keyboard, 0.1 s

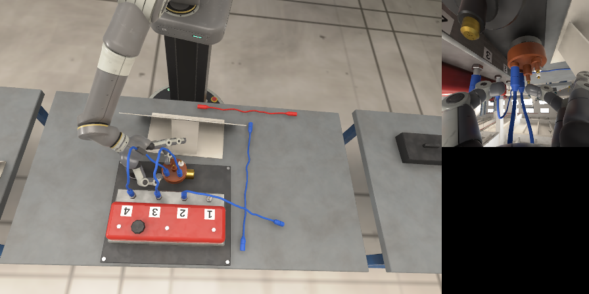R -96 925 332, 71 66 -22, 37 -9 92, 37, tips 0 -31 157, 30 120 161, 0 29 160, -30 119 162. Base. Camera 1055, 10 90 42, 99 -11 0

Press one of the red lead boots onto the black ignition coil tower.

> index 0 0 -1 ring 0 1 -1
